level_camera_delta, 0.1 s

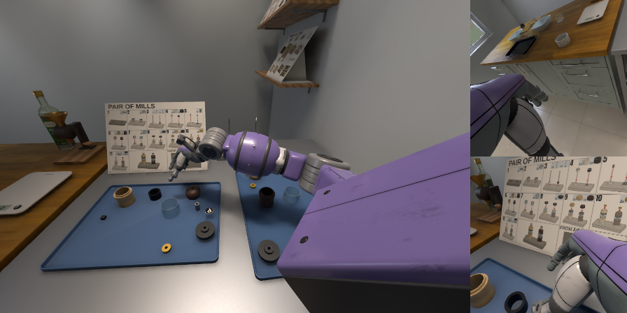R -221 352 485, -61 77 -19, -31 -1 95, 34, tips 15 13 125, 16 80 125, 6 44 74, -10 40 66. L -500 208 -328, 0 100 0, 78 0 -62, 96, tips 15 12 123, 21 -106 124, 4 -106 125, -13 -107 122. Base. Head -52 31. Camera 1343, 0 51 86, 100 0 0

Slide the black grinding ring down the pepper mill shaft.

R480513485500498500501t500500500i500499500m500500499r500500499 L500500500 B500500500 E500500
